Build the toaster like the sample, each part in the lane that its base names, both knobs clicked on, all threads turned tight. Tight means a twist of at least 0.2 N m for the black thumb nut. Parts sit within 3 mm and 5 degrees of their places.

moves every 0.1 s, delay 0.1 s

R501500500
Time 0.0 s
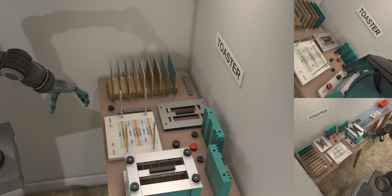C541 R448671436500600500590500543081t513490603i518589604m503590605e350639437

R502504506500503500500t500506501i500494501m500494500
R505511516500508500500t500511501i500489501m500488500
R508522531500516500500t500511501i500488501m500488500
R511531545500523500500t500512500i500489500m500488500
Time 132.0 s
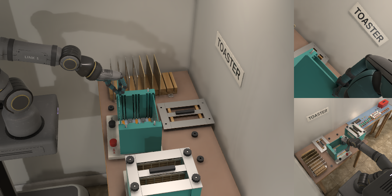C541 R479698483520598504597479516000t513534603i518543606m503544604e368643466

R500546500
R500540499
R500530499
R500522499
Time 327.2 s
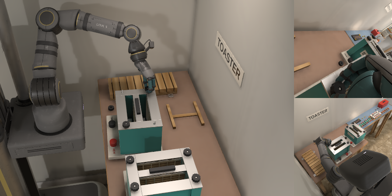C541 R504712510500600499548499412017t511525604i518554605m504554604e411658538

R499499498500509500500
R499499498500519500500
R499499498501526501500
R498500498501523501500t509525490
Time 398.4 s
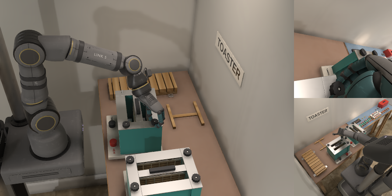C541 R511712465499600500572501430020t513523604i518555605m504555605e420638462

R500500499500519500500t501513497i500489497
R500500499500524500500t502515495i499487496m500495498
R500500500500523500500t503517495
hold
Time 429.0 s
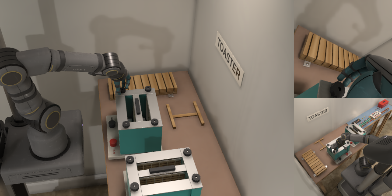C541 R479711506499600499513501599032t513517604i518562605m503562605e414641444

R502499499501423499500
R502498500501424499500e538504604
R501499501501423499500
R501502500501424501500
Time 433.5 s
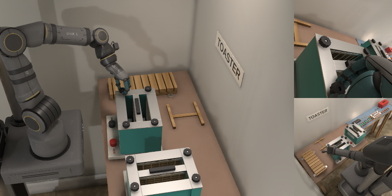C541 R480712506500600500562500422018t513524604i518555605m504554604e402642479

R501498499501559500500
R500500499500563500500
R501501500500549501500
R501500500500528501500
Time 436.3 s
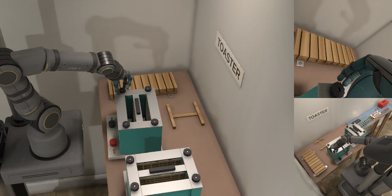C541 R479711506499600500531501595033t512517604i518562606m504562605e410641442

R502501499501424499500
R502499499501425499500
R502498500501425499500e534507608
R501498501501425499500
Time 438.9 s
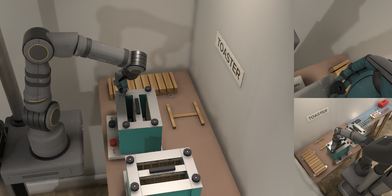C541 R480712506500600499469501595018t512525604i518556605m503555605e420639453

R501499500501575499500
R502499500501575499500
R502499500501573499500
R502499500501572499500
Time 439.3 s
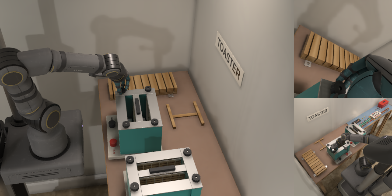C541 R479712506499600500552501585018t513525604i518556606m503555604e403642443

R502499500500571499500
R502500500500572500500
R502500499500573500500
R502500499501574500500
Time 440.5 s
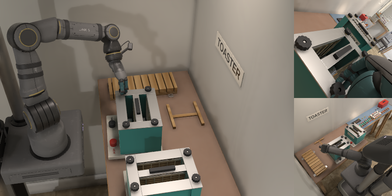C541 R480712506501600500515499401018t511523604i518554605m503554604e408647494

Rt504517495i499489496
hold
hold
hold
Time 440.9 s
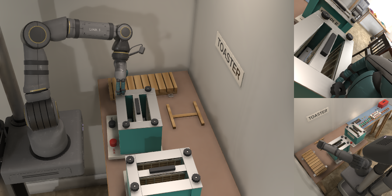C541 R480712506501600500490500401018t511523604i518554605m503554604e411650498

R499499500501498501500t502510497i500494498m500499499
R499499500501496501500t500501500i500499500m500499500
R500499500501493501500t500499500i500501500m500501500
R500499500500487500500t500499500i500501500m500502500e495493488
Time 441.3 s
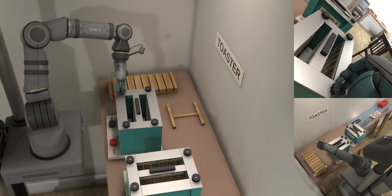C541 R480712506500600500492500400020t511522604i518555605m503555604e410649498

R500498499500472500500t500498500i500502500m500503500
R500497499500456500500t500498500i500502500m500503500
R500498499500445500500t500495500i500506500m500506501e478479449
R500501500500441501500t501496500m500504501e465490460
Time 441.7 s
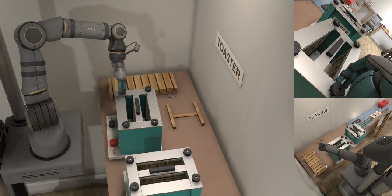C541 R480711506500600500527500404025t511520604i518557605m503558604e406643486

R500501500500439500500e456499469
R500500500500435500500t502499500
R500498500501430500500m501501500
R501499499501426500500
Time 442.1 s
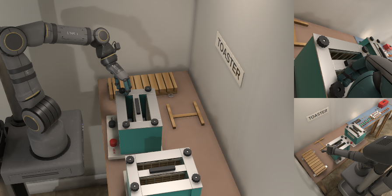C541 R480711506500600500584500446033t512517604i518562606m503561605e392643473

R501498499500425499500
R501499499500426499500
R502499499500428499500
R502500499500429499500
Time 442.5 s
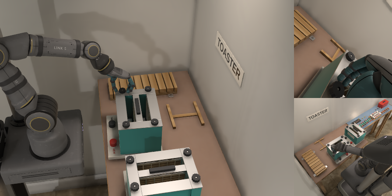C541 R479711506499600500596501529033t513517604i518562606m504562605e393642453

R502501499500429499500
R502501499500427499500
R502501499500426500500
R502501499500425500500
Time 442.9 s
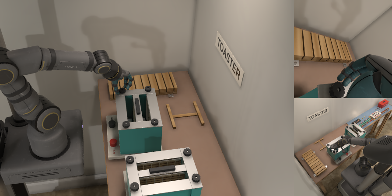C541 R479711506499600500543501590033t513517604i518562606m504562605e410641441

R502501498501426500500
R502499499501428499500
R502497500501430498500e532504603
R502498501501431498500
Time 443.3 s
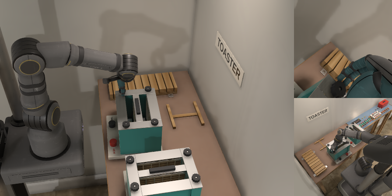C541 R480712505499600499460500592033t513517604i518562606m504562605e424639466

R501501500501429500500
R501504498500436502500
R500503498500457502500
hold
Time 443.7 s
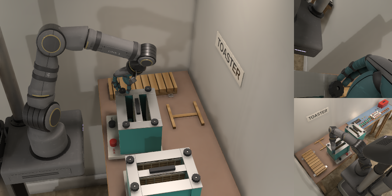C541 R480712506501600500407501537033t513517604i518562606m504562605e432645485

hold
R500499499500499500500
hold
Rt500502500i500498500m500499500
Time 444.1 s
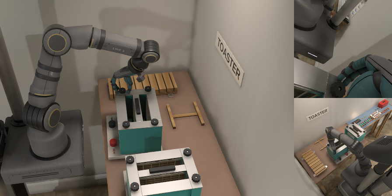C541 R480712506500600500404500527033t513517604i518562606m504562605e432645486

R501500499500501500500t500505500i500494500m500495500
R501500499500503500500
R500500500500504500500t500504500i500494500m500495500
R500499500500504500500t500504500i500499500m500495500
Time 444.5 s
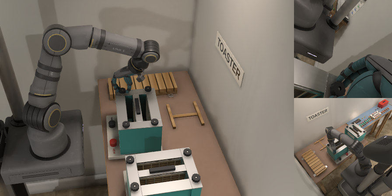C541 R480712506500600500404500529024t513521604i518557606m504557605e432645486

R500499499500503500500t500504500
R501499499500504500500t500504499i499495499m500499500
R501500499500509500500t501510497i499490497m500498498
R501500499500515500500t502517495i499486496m500496498e496497496
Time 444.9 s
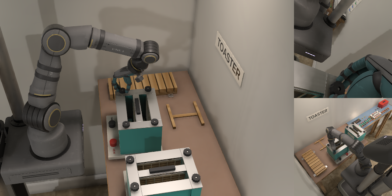C541 R480712506500600500406500534020t513523604i518556606m504555605e432645485

R501500499500532500500t502516495m500495498
R501499499500551500500t502512497i500488497
R501499499500565500500t502511497i499489497m500496499
R500500499501571501500t502512497
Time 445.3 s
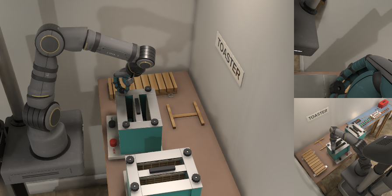C541 R480712506501600499434501575019t512524604i518556606m504555605e426640475

R500501499501572501500t502515496i499487496m500495499e465496398
R501500499501573500500t502517494i499486495m500495498
R501499499500574499500
R501498500500574499500t504517495
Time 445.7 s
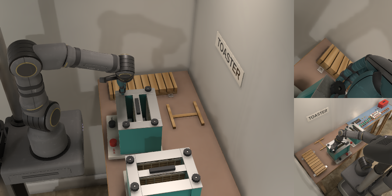C541 R480712506499600499512501599018t512524604i518555605m504554605e415640444

R501498500500574499500
R501499500500572499500
R501499500500572499500
R501500500500571499500
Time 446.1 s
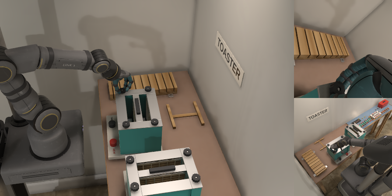C541 R479712506499600499582501557019t512524604i517555605m504554605e396642449

R501500500500572500500
R501500499500573500500
R501500499501574499500
R501500500500575499500e526499550
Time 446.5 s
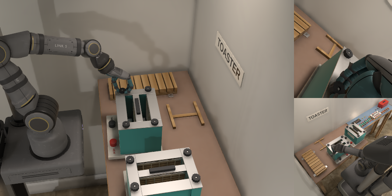C541 R479712506499600499597501476018t513524604i517555605m504554604e390643469

R501500500500573499500
R501499500500570499500e545499541
R501499499501568499500
R501499499501569500500
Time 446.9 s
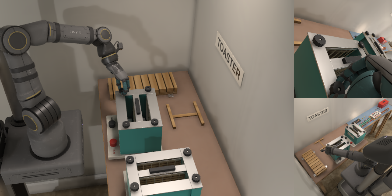C541 R480712506501600500548500412019t512523604i517555605m504554604e403643484

R501500500501565501500
R501500500500545501500
hold
hold
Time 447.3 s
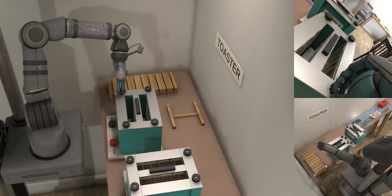C541 R480712506500600500492500400019t512524604i517555605m504554605e410650499

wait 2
Rt503516495i500488497m500496499
Rt502510497i500492498m500498500
Rt501505499i500496499m500499500
R501500499500498500500t500499500i499500500m500500499
R501500499500494500500t500499500i499501499m500501499
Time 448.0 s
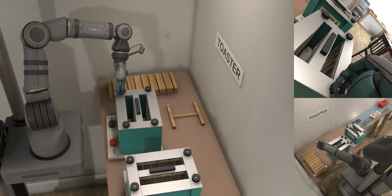C541 R480712506500600500491500400020t512523604i518556606m503555605e410650499

R500499499500490500500t500498500i500501500m500502500
R500498499500474500500t500498500i500502500m500502500
R500497499500455500500t500496500i500503500m500504500
R501499499500437501500t500495500i500504500m500505500e466482454
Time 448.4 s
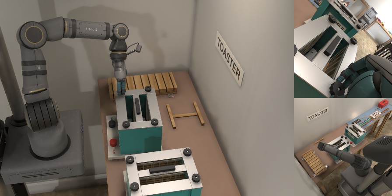C541 R480711506500600500517500401025t512520604i517559606m503558605e406647493

R501500499500429501500e456490454
R501501499500426500500
R500499500500424500500t501499500
R500499499500424500500
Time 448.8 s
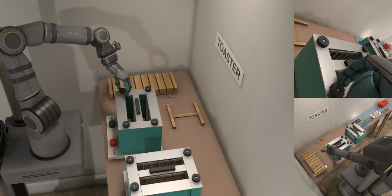C541 R480711506499600500585501447033t512517604i517562606m503562605e393644476

R500499500500424499500
R501499500501425499500
R501499500501426499500
R502499499500427499500
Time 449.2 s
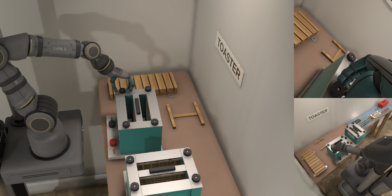C541 R479711506499600500595501532033t513517604i517562606m503562605e391643456

R502500498500427499500
R502501498500427500500
R502501498500426500500
R503501499500425500500
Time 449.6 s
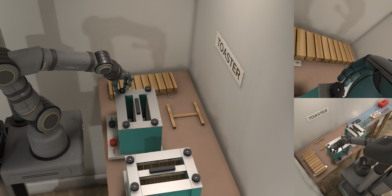C541 R479711506499600499539501592033t513517604i517562606m503562605e408641442

R503500499501424499500
R502500499501423499500
R502498500501423499500e538502603
R501498500501424499500
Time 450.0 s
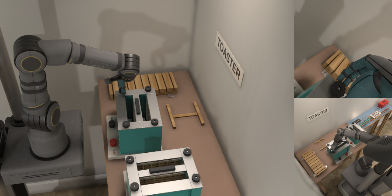C541 R480711506500600499453501588033t513517604i517562606m503562605e423639465

R501501500501424501500
R500504499501435502500e526521550
R500503499500458502500
hold
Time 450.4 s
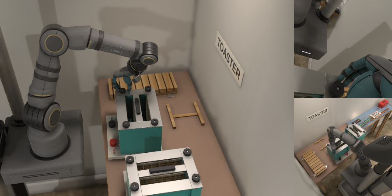C541 R480712506500600500405500531033t513517604i517562606m503562605e432645485

hold
hold
hold
R501500498501502500500t500502500i500497500m500499501
R501500498501503500500t500505500i500494500m500496501
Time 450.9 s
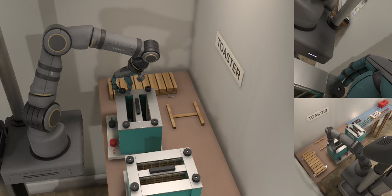C541 R480712506500600500404500527032t513517604i517561606m503562605e432645486

R501500498501504500500
R501500499500503500500t500505500i500494500m500494500
R500499499500504500500t500504500i500499500m500495500
R501499499500505500500t500499500i500498499m500499499
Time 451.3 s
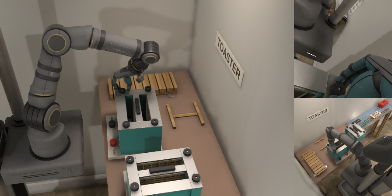C541 R480712506500600500405500531022t513522604i518557606m503556606e432645485

R501499499500510500500t500505499i500494498m500498499
R501500499500517500500t501511497i500490497m500497498
R501500499500533500500i500491498
R501500499500549500500t501510497i499490497m500496498
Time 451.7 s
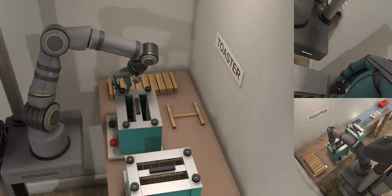C541 R480712506500600500412500548019t513524604i518556605m503555605e431644482

R501499499500560500500t501511497
R501499499500564500500t501512497i499489497m500496499
R501500499501565501500t501514496i499487496m500495499
R501500500501566501500t502515495i499486496
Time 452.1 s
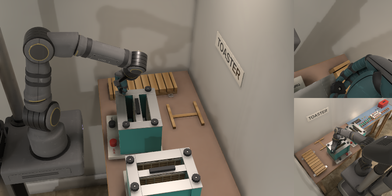C541 R479712506500600499465501594018t513525604i518556605m503555605e422639459

R501499500501566500500m501495498
R502499500500566499500
R502499499500566499500
R502499499500566499500
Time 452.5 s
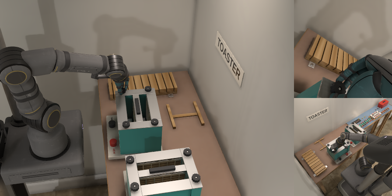C541 R479712506499600500540501592018t513525604i518555605m504555605e408641442

R502499499501566499500
R502499499501562499500
R502500499501545500500
hold
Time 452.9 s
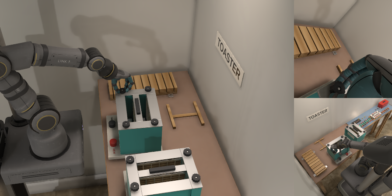C541 R479712506500600501590499544018t514524604i518555605m504554605e393643452

hold
hold
hold
R501499498499499500500t500512496i499491497m500497499
R501499498499497500500t500504499i500497499m500499500
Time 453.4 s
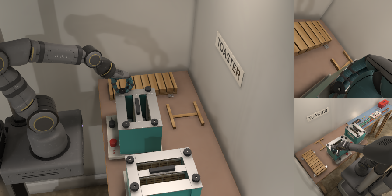C541 R479712506500600501593499537018t514524604i518555605m504554604e392643454

R501499498499493501500t500499500i500501500m500501500
R501499498500486501500t500499500i500501500m500501500
R501498499500469501500t500498500i500501500m500502500
R501498499500452501500t500498500i500502500m500503500
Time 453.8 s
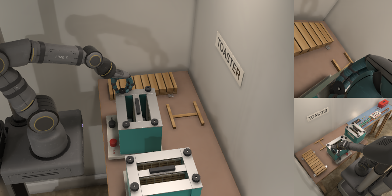C541 R479712506500600500589500546022t514522604i518557606m504555605e394642450

R501499499500439500500t499495500i500506500m500506500
R502501499500434500500
R502501499500432499500
R502501499500432499500i500501499
